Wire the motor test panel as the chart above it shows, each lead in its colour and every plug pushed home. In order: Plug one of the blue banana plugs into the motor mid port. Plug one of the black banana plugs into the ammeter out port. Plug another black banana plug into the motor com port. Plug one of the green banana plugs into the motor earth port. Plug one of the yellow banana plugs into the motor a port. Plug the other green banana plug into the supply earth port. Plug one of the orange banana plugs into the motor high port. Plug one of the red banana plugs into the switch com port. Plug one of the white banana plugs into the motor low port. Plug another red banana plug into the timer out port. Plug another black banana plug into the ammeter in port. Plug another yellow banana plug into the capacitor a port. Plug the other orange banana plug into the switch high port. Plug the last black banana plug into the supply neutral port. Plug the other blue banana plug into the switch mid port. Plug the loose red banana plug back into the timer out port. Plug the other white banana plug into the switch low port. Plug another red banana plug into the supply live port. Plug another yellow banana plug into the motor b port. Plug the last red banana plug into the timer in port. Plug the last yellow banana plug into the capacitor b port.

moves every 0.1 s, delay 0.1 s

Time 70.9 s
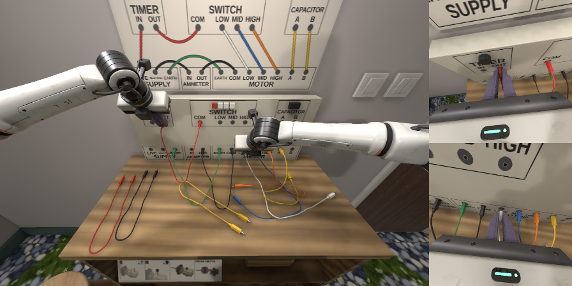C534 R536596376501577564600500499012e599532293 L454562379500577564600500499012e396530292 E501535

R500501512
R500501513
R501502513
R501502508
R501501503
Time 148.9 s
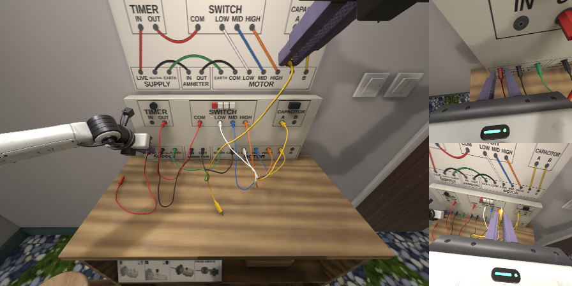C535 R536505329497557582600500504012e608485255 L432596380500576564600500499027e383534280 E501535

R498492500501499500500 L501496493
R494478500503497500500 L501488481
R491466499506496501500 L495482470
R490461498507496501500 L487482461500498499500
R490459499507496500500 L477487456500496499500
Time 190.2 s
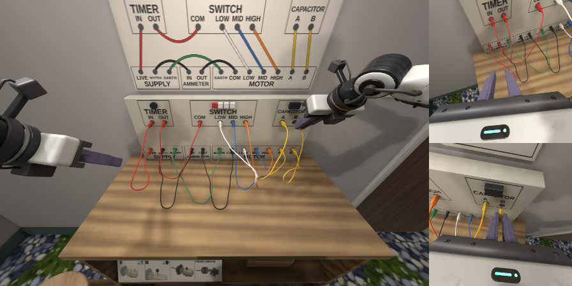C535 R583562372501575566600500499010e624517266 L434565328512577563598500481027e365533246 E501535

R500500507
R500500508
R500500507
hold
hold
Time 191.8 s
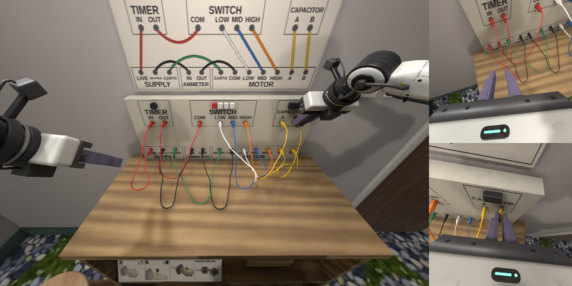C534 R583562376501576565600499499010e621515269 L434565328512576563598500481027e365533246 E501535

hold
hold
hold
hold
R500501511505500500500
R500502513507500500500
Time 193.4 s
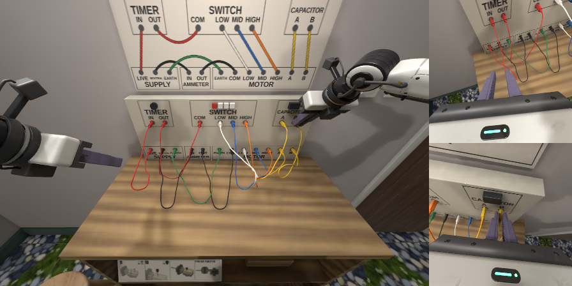C534 R583562377501576565600499499010e621515270 L434565328512576563598500481027e365533246 E501535

hold
R500501510503497500500
R501500512503496500500
R500500512503501500500
R499501512504507500500
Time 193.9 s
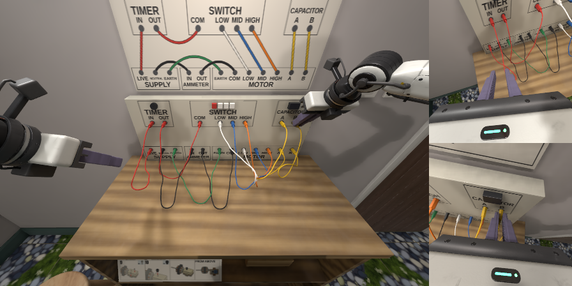C534 R583562377500576565600500500010e621516270 L434565328512576563598500481027e365533246 E501535

R500502512508504500500
R500503511511498500500
R500503511509497501500
R500503511504498500500
R501501512493499500500
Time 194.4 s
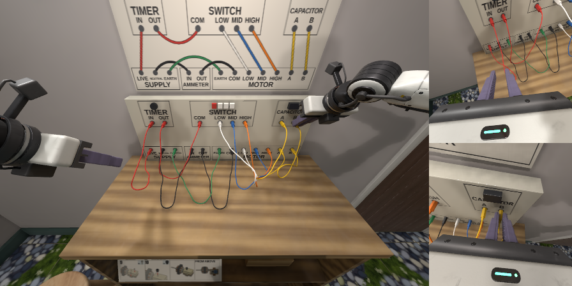C534 R583562377501571571600500499011e623517268 L434565328512576563598500481027e365533246 E501535

R501499512486500500500
R500498511491500500500
hold
R500499508509500500500
R500500505513500500500
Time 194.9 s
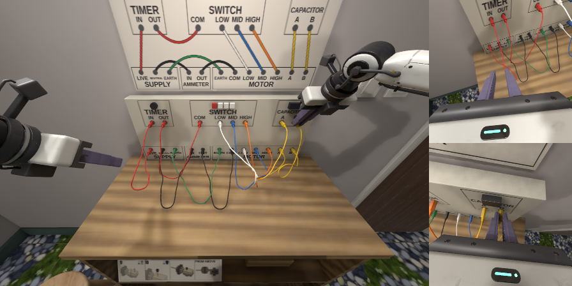C534 R583562377501581558600500499011e618514273 L434565328512576563598500481027e365533246 E501535

Re509502490
hold
R500500505502500500500
hold
hold
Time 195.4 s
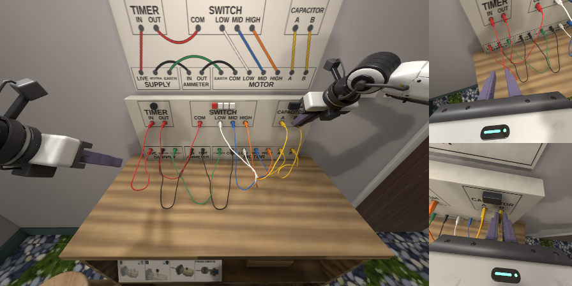C534 R583562377501575566600500499010e621515269 L434565328512576563598500481027e365533246 E501535

R500500505502500500516
hold
hold
hold
hold
hold
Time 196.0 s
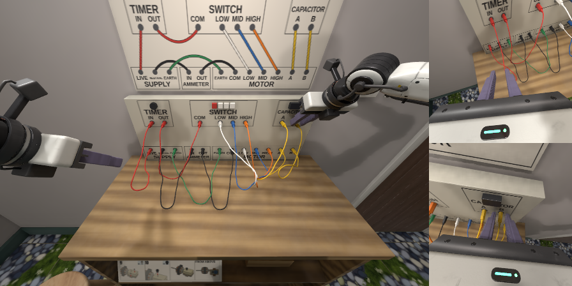C535 R583562378501575567600500499026e621515269 L434565328512577563598500481027e365533245 E501535

R500499497
R500492488
R501485475
R502486460500498500500
R504493450499496500500
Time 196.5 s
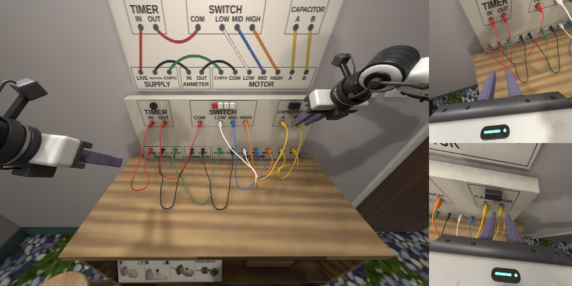C535 R583558370501574567600500499026e624515265 L434565328513577563598500481027e365533245 E501535

R507503445498494500500
R509513442498493500500
R509517442499493500500
R508516445499493500500
R507513455498494500500
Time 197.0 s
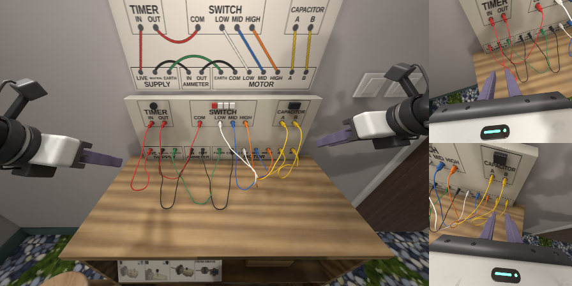C535 R587563337492574566599500512026e638531235 L434565328513577563598500481027e365533245 E501535

R505510467498495500500
R502506482
hold
hold
hold
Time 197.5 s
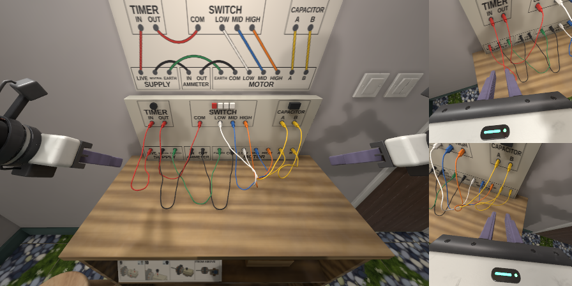C535 R588565328489575565599500516026e639537227 L434565328513577563598500481027e365533245 E501535

hold
hold
hold
hold
hold
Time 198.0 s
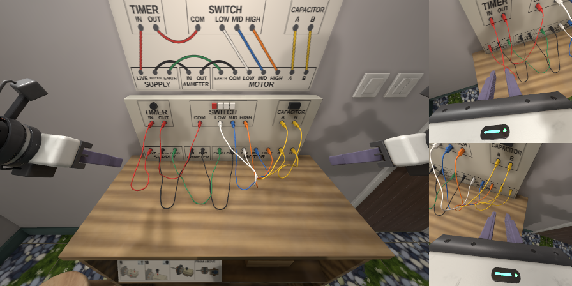C535 R588565328489576565599500516026e639537227 L434565328512577563598500481027e365533245 E501535

hold
hold
hold
hold
hold
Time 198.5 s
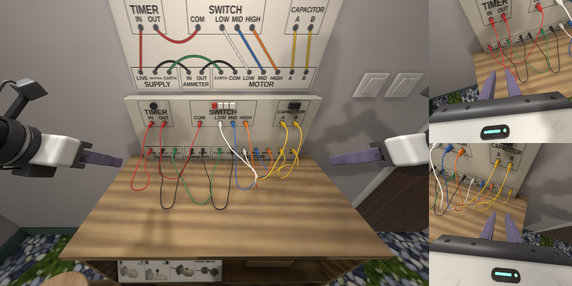C535 R588565328489576565599500516026e639537227 L434565328512577563598500481027e365533245 E501535

done
